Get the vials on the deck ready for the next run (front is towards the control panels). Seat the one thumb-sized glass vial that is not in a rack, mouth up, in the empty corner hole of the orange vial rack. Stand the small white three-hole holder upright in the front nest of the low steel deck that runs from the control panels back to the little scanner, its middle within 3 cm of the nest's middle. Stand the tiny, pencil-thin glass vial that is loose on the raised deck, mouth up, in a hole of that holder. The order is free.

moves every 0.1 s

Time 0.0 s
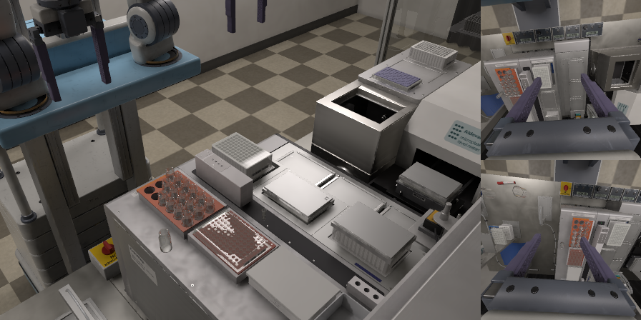C538 R431593416500600500573500568080e376521465 L501594492500600500574500568080e440521532

R500500500500500500460
R503505498500500500460
R507512494500500500460
R514524489
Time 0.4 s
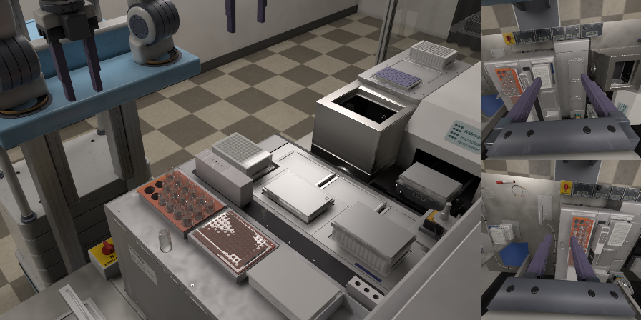C538 R432594415500600500573500568038e378521464 L501594492500600500573500568080e440521532

R521535483
R527545479
R530551475
R532554474
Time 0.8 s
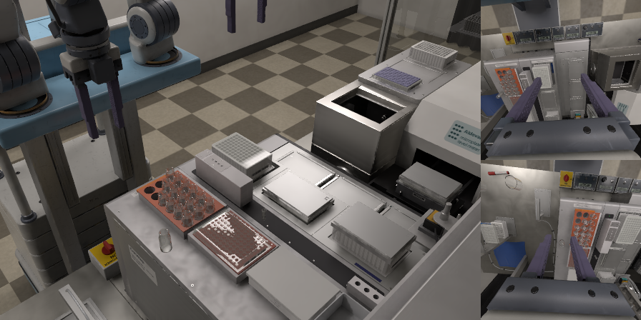C538 R441611407500600500573500568038e388523455 L501594492500600500574500568080e440521532

R532555474
R533555474
R533555473
R532554474
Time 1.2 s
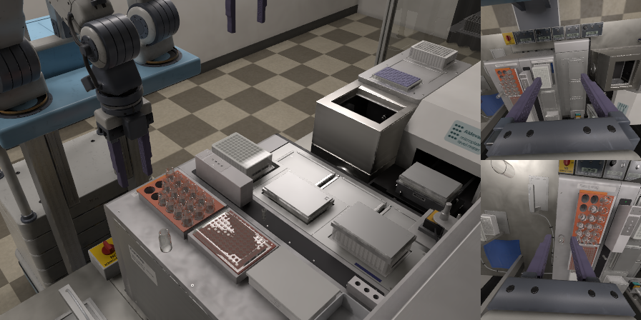C538 R453630398499600501573500568038e402531442 L501594492500600500574500568080e440521532

R530552475
R526546478
R520537483
R513524489
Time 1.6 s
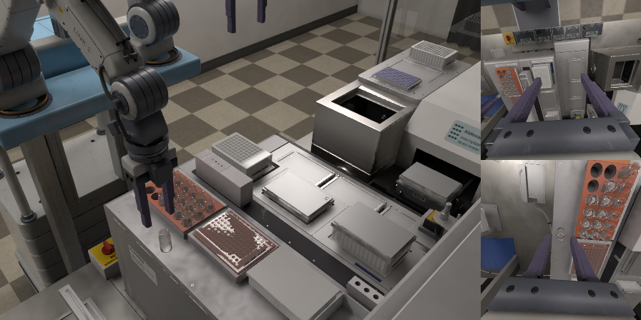C538 R461646391499600500573500568038e414541432 L501594492500600500574500568080e440521532

R507512494
hold
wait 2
R500501500
R499505500
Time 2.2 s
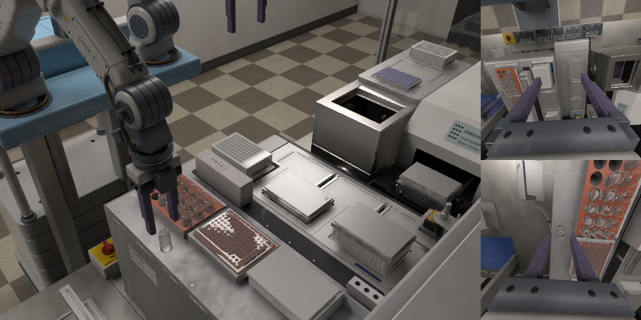C538 R463648390500600500573500568038e416544431 L501594492500600500574500568080e440521532

R499511500
R499517500
R500520500
R500520500
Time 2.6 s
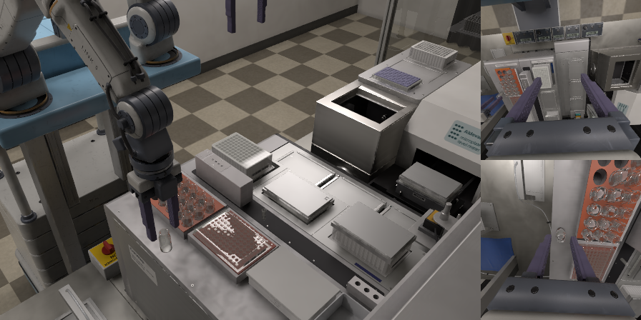C538 R462652390500600500573500568038e418546429 L501594492500600500574500568080e440521532

R500517500
R500511500
hold
hold
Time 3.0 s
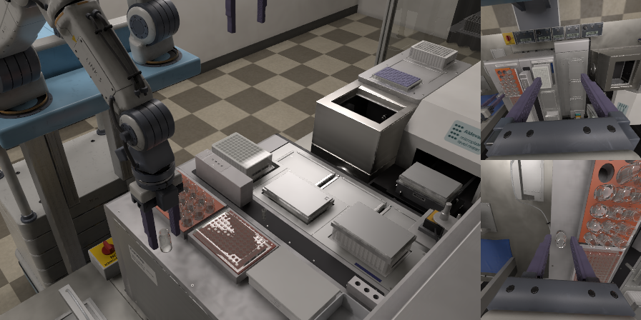C538 R462657390500600500573500568038e419548428 L501594492500600500574500568080e440521532

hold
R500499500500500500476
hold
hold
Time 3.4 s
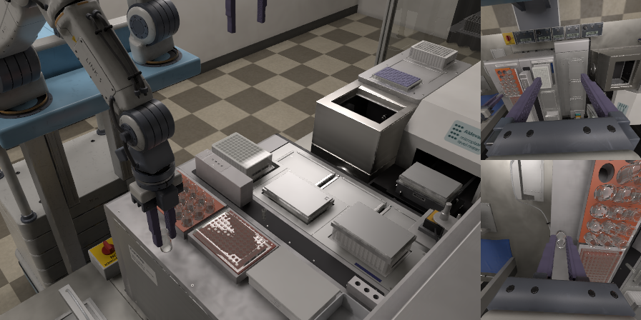C538 R462657390500600500573500568019e419548428 L501594492500600500574500568080e440521532

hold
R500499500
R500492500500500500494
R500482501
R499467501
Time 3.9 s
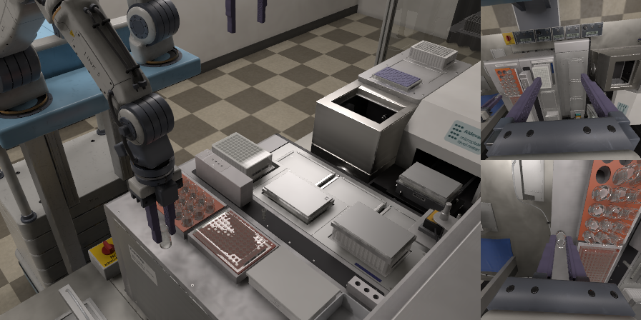C538 R462653390500600500573500568020e418547429 L501594492500600500574500568080e440521532

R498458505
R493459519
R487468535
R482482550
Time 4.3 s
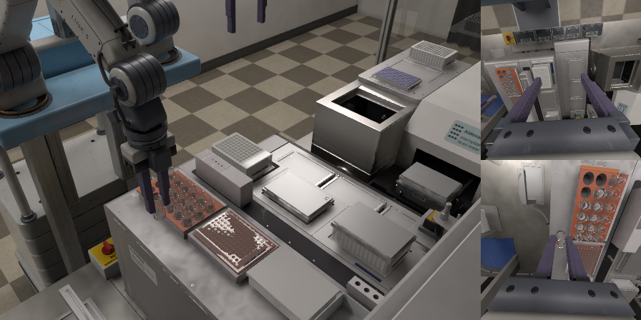C538 R460640398500600500573500568020e412538436 L501594492500600500574500568080e440521532

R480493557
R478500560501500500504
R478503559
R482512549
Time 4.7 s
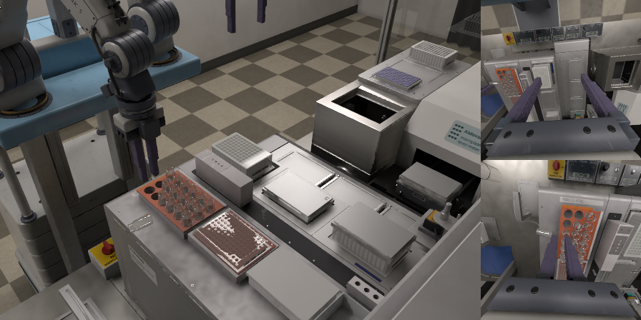C538 R452640418501600500573500568014e405530447 L501594492500600500574500568080e440521532

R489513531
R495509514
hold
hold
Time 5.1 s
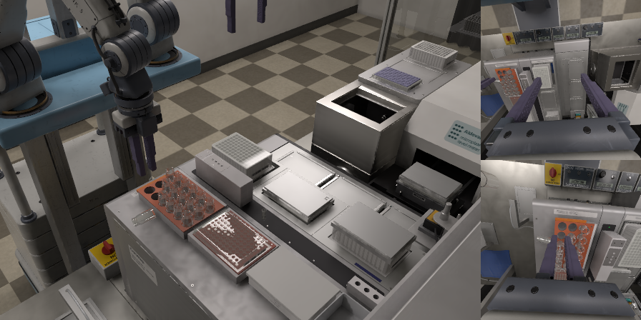C538 R450643424500600500573500568014e404529450 L501594492500600500574500568080e440521532

hold
R500500499500497500524
R500500498500493500500
R500500496500488500500
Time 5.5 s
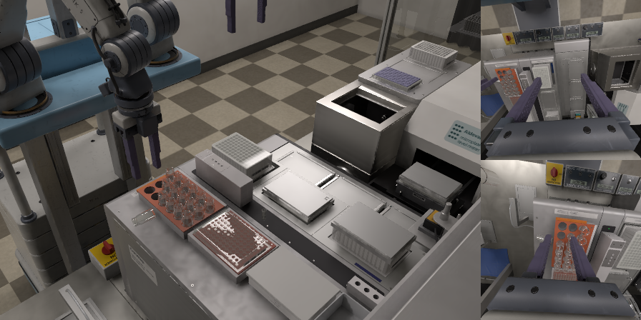C538 R450643423500600500570500572038e404529450 L501594492500600500574500568080e440521532

R499500494500484500500
R499500493500481500500
R499500493500479500500
R500500493500478500500
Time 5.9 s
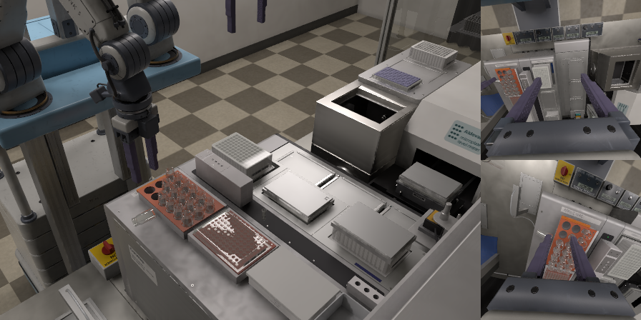C538 R450643421500600500552499586038e404529449 L501594492500600500574500568080e440521532

R500500493499477500500
R499500492499477500500
R499500492500477500500
R499500492500477500500
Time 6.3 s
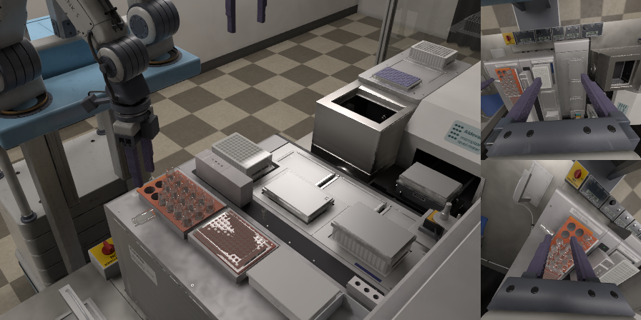C538 R450643418500600500526500597038e404530448 L501594492500600500574500568080e440521532

R499500493500477500500
R499500493500477500500
R499500492500478500500
R500500492500478500500
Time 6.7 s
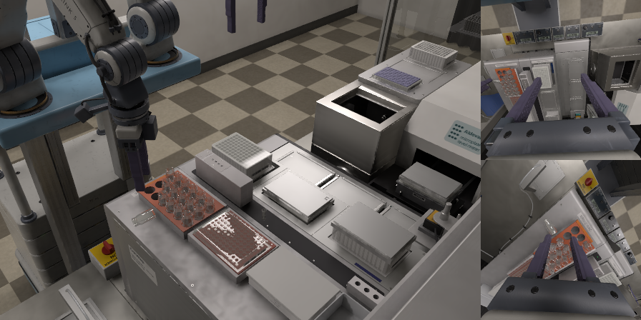C538 R449643416500600500499500600038e404530447 L501594492500600500574500568080e440521532

R500500492500478500500
R499500493500477500500
R499500493500477500500
R499501493500477500500
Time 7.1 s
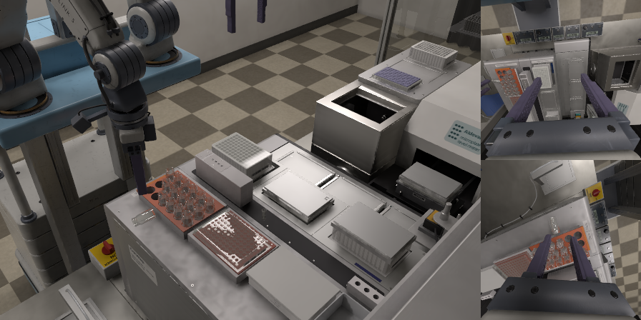C538 R449643413500600500471500596038e405531445 L501594492500600500574500568080e440521532

R499503492499478500500
R499509491499479500500
R499515490500480500500
R500522491500485500500
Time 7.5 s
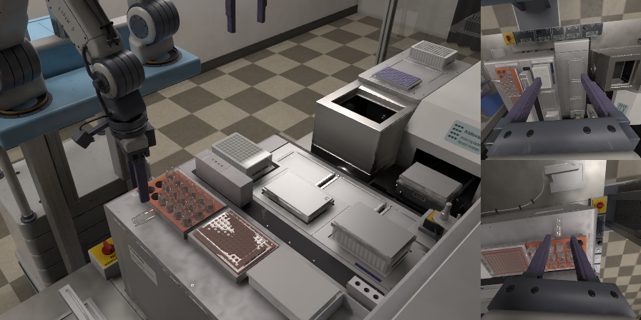C538 R449647410500600500448500585038e406532443 L501594492500600500574500568080e440521532

R500524493500491499500
R499519496500496500500
R499510498500498500500
hold
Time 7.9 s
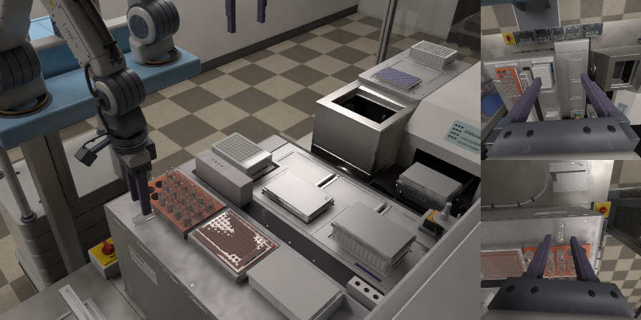C538 R449653409500600500443500582038e409535439 L501594492500600500574500568080e440521532

hold
hold
R500500501502500497491
R500501501504500495500
R500502501506500492500
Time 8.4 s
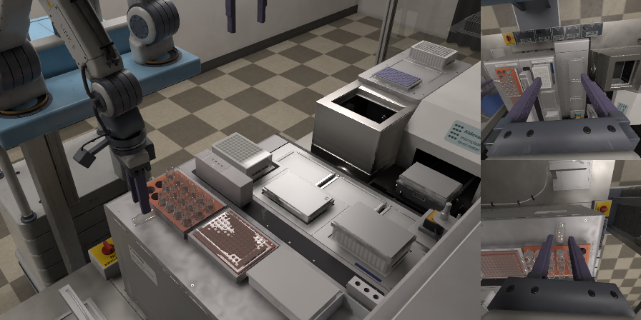C538 R449653409503600502443500582029e409535439 L501594492500600500574500568080e440521532

R501502500507500490500
R501502500507500489500
R501502500507500488500
R500502500508500488500
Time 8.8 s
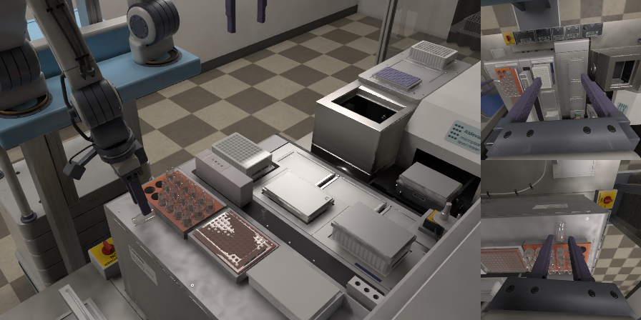C538 R449654409515598511443500582029e406535436 L501594492500600500574500568080e440521532

R500502501508500488500
R500502501508500488500
R501502501508500488500
R501502500508500488500
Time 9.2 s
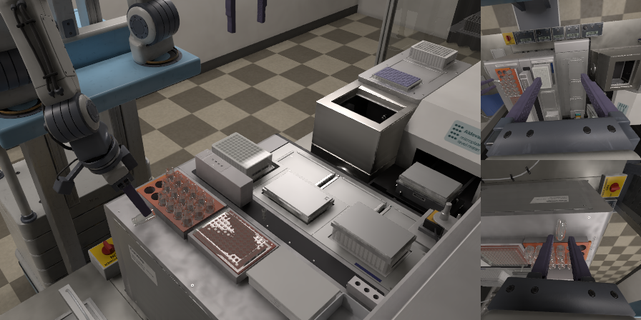C538 R449655409527594519443500582029e403536431 L501594492500600500574500568080e440521532

R501501500508500488500
R500501500508500489500
R500501500508500488500
R500501500508500488500
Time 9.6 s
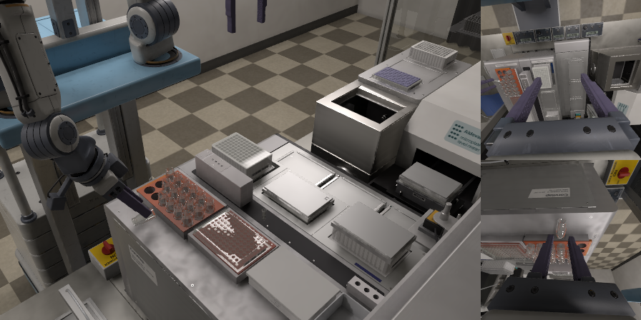C538 R449655409542586529443500582029e401539425 L501594492500600500574500568080e440521532

R501501500508500488500
R501500500508500489500
R500501500507500489500
R500506500506500490500
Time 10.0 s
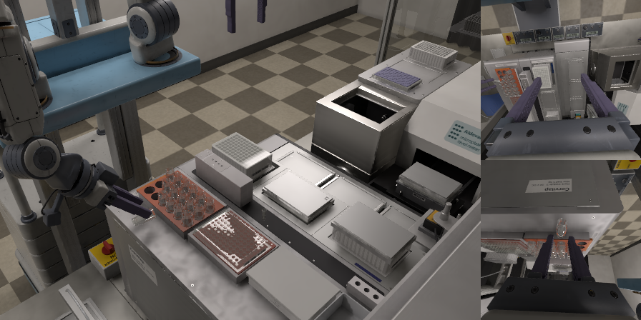C538 R450655409553576537443500582029e399543418 L501594492500600500574500568080e440521532

R500511500505500492500
R500514500
R500514500502500498500
R500510500
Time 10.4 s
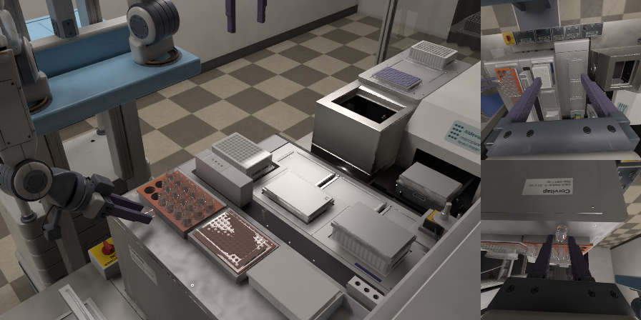C538 R450659409558571540443500582029e399548412 L501594492500600500574500568080e440521532

hold
hold
hold
R499500500500500500485
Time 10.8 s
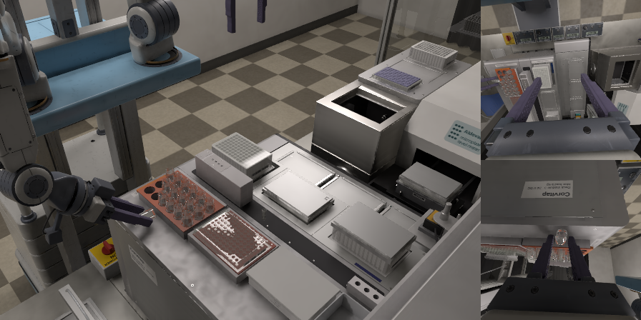C538 R450661409558570541443500582029e399550411 L501594492500600500574500568080e440521532

hold
hold
hold
hold
R499497501498500503494
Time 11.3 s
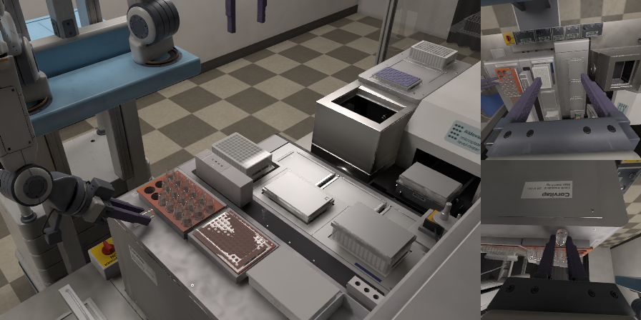C538 R449661409558571541443500582019e399550411 L501594492500600500574500568080e440521532

R498493501495500506500
R497490501492500511500
R495489501490500515500
R494489502489500517500
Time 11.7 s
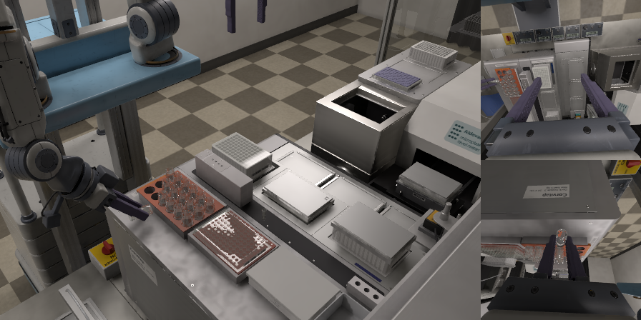C538 R448658410548581533443500582019e400543418 L501594492500600500573500568080e440521532

R494490502488500518500
R495491501487500518500
R495493501487500518500
R495493502488500518500
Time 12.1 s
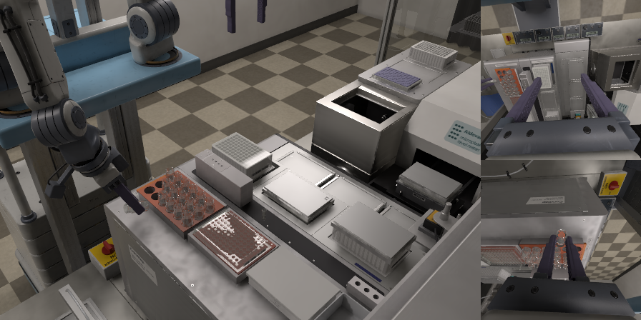C538 R446655410531592522443500582019e401536430 L501594492500600500574500568080e440521532

R495494502488500518500
R496495501488500518500
R496495501487500517500
R496496502487500517500
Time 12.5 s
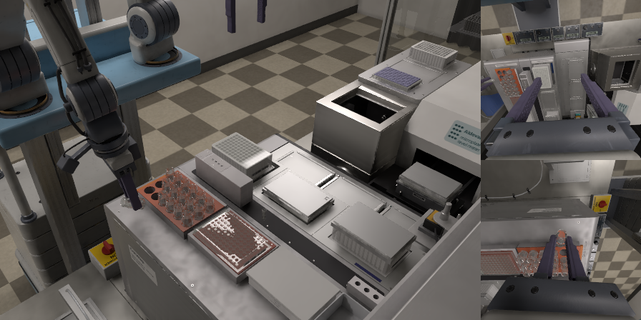C538 R445653411508600506442500582019e404533438 L501594492500600500574500568080e440521532

R496497502487501518500
R496498502488501518500
R496499502488501518500
R496499502488500518500
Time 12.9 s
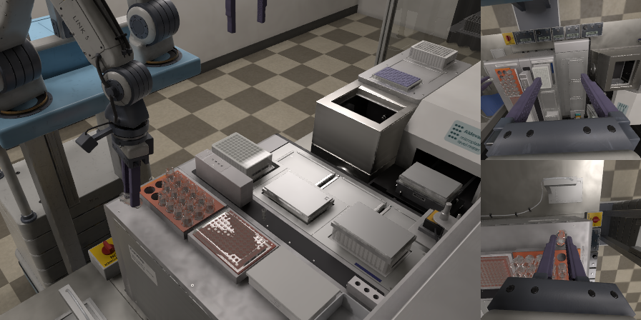C538 R443652412487599491443500582019e410534443 L501594492500600500574500568080e440521532

R496500502487500518500
R496501502487500518500
R496502503487500518500
R497503503487500517500
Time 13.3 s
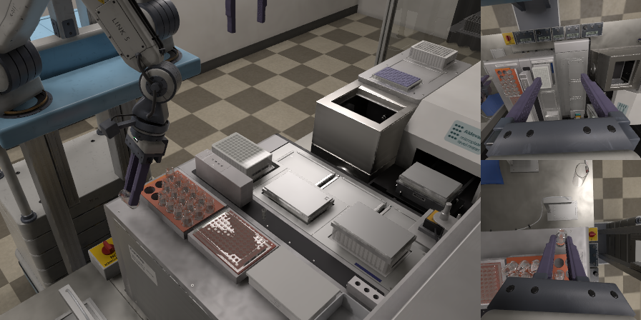C538 R442653413468592478443500582019e419538447 L501594492500600500574500568080e440521532

R497504503487500517500
R497505503487500517500
R497506503488500517500
R498508503490500515500
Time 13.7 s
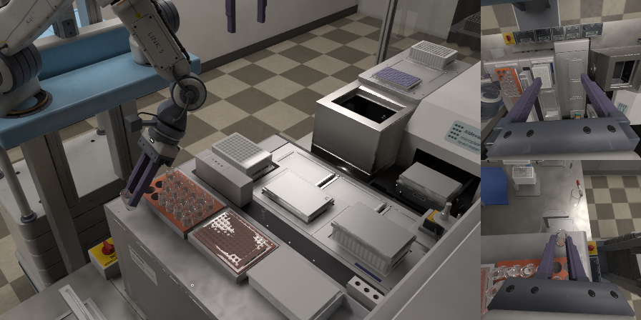C538 R441655414449578464443500582019e429546450 L501594492500600500574500568080e440521532

R498508502492500512500
R499506502
R499503501
hold
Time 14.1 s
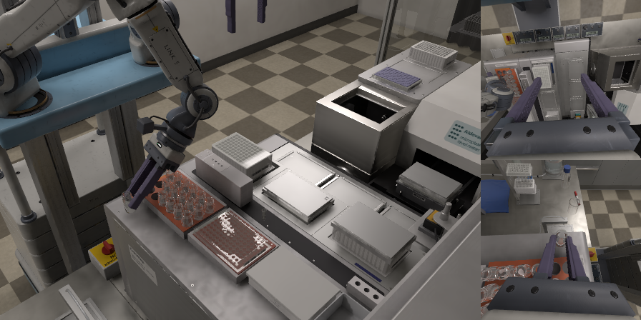C538 R441657414442571459443500582019e435552451 L501594492500600500574500568080e440521532

hold
hold
R500502500
R500505500
R500507500
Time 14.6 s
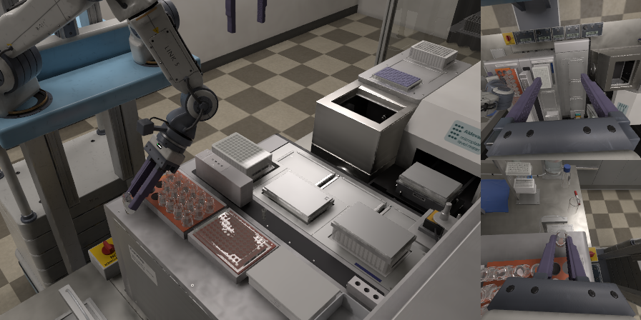C538 R440658414442571460443500582019e436552451 L501594492500600500574500568080e440521532

R500507500
hold
R500500500
hold
